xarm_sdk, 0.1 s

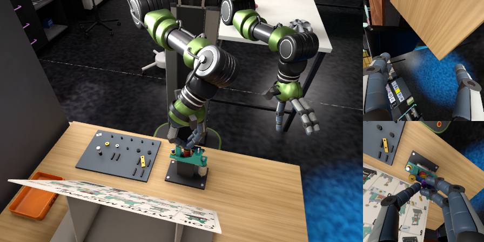R 545 103 1024, -2 4 -100, -54 84 5, 2, tips 0 -14 145, 12 12 147, -12 -1 142. L 413 404 1008, 61 33 -72, -63 -34 -69, 126, tips 0 75 145, 12 -74 147, -12 -74 147. Base. Camera 952 165 1533, -68 -13 -72, -20 98 1
right.set_servo_cartesian([545.3, 103.4, 1024.3, 177.2, 0.3, -147.0])
right.set_gripper_position(13)
right.move_thumb(0.0, -13.6, 144.9)
right.move_index(11.5, 12.2, 146.6)
right.move_middle(-11.5, -1.2, 142.5)
left.set_servo_cartesian([413.0, 404.1, 1008.3, -136.0, 0.1, -61.4])
left.set_gripper_position(850)
left.move_thumb(0.0, 75.2, 145.4)
left.move_index(11.5, -74.0, 146.5)
left.move_middle(-11.5, -74.0, 146.5)
base.move(0.0, 0.0, 0.0)

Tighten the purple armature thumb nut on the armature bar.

right.set_servo_cartesian([545.2, 104.6, 1024.4, 177.2, 0.2, -118.5])
right.set_gripper_position(92)
right.move_thumb(0.0, -15.9, 145.0)
right.move_index(11.5, 16.2, 146.6)
right.move_middle(-11.5, 15.8, 146.5)
left.set_servo_cartesian([412.8, 404.2, 1008.4, -136.0, 0.2, -61.4])
left.move_index(11.5, -74.1, 146.5)
left.move_middle(-11.5, -74.1, 146.5)
